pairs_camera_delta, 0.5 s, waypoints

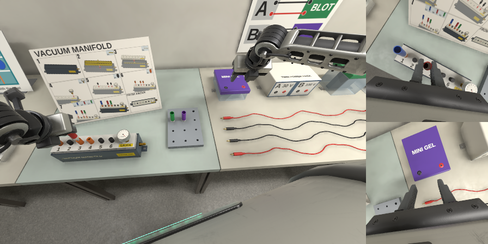R 227 -172 585, 2 15 99, 100 3 -2, 50. L -352 28 453, -18 12 98, 94 -28 21, 17. Base. Head -18 54. Camera 538, 0 -59 -81

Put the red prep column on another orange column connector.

R: position x=+0 y=+0 z=+0 | L: position x=+0 y=+6 z=+9 grip=-3 | base forward=+0 left=+0 turn_left=+0.0
